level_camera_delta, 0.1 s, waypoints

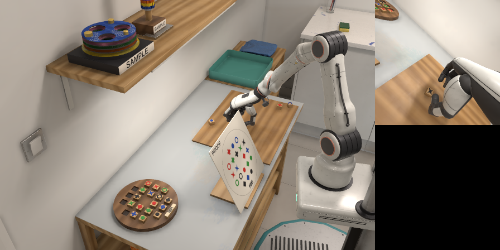R 242 1133 1507, -1 100 0, -96 -1 28, 27, tips 23 33 155, 23 100 157, 9 62 105, -14 57 94, -31 56 84. Base. Camera 1971, -1 60 80, 100 2 0

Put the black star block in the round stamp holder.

R502527501501502500501t500499501i500500500m500500500r499500499l501501499 B500500500
